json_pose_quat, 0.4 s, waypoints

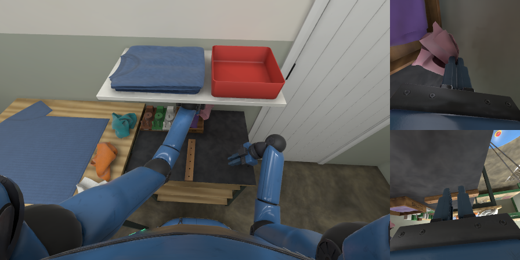R 430 -157 89, 0 60 -80, -100 0 0, 15. L 763 4 137, 73 -22 -65, 62 -19 76, 4. Head 3 54. Camera 103 4 794, 58 3 -81, 5 -100 0
{"right": {"position": [0.430, -0.157, 0.089], "rotation": [0.225, -0.670, 0.671, 0.225], "gripper": 0.015}, "left": {"position": [0.763, 0.004, 0.137], "rotation": [0.337, 0.730, 0.541, 0.249], "gripper": 0.004}, "head": [0.051, 0.950]}

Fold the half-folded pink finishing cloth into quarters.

{"right": {"rotation": [0.225, -0.670, 0.671, 0.223]}, "left": {"position": [0.762, 0.017, 0.130], "rotation": [0.336, 0.730, 0.541, 0.249], "gripper": 0.000}, "head": [0.053, 0.949]}
